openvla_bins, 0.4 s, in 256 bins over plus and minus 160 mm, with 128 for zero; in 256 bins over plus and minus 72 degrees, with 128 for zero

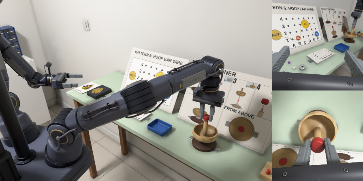R 290 108 942, 6 88 46, -84 -20 51, 26. L -309 -54 1217, 100 0 1, 1 44 -90, 110. Camera 696, -7 -88 -46

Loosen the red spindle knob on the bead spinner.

128 128 128 122 48 86 0 128 128 128 128 128 128 255
